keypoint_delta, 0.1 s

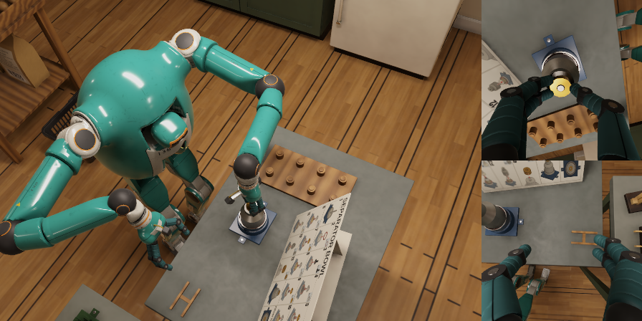R -276 1198 477, 44 87 -21, -43 0 -90, 97, tips 0 -57 146, 12 57 146, -12 57 146. L -59 1265 645, 0 100 1, -56 -1 83, 23, tips 0 21 145, 12 -20 146, -12 -20 146. Base. Camera 1397, -6 84 54, 100 7 0

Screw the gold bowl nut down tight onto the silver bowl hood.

R500500500498501496502501504t500500500i500501501m500500501 L500499500508499488492499512t500492497i500507498m500507498 B500500500
